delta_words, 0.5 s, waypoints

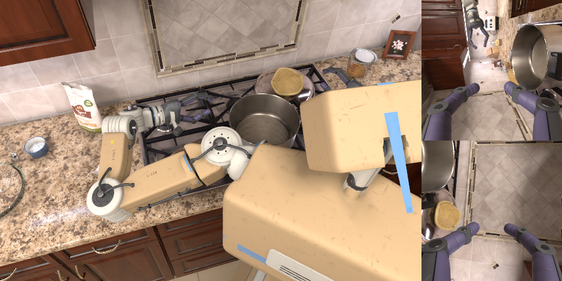R 362 733 823, -55 14 82, -8 -99 12, 36, tips 0 -27 146, 0 26 147. L -30 733 710, 91 16 38, -15 99 -6, 36, tips 0 26 146, 0 -26 146. Camera 1061, -2 79 61, 100 3 0

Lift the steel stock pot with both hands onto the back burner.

R down 127 tipaway 0 open 1t500500500i500500500 L down 127 tipaway 0 close 1t500500500i500500501
